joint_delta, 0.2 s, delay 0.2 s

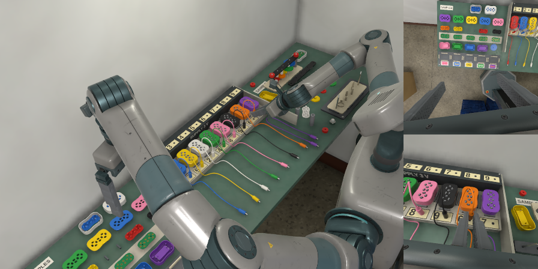R joints 97 77 -119 134 -153 65 -91, 572 -430 65, 70 -15 -70, -21 -98 0, 11. L joints 154 42 -127 79 -49 110 -151, 523 378 522, 0 0 -100, 0 -100 0, 128. Torso joints 619. Base. Camera 68 801 1264, 38 -60 -70, -88 -48 -7

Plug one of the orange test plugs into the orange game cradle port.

R489495498492489494508489 B500500500
